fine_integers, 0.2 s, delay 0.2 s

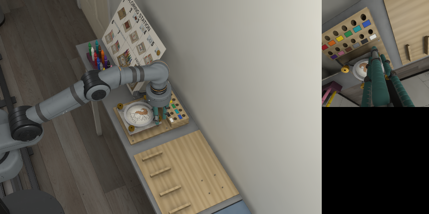R 729 -46 920, 4 -1 -100, 32 -95 2, 33. Base. Camera 299 -895 2295, 27 53 -81, 91 -41 4
72856,-4594,91985,30823,4996,524,3270,0,0,0

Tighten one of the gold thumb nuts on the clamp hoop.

72803,-4694,91945,24861,18752,327,3270,1,4,0
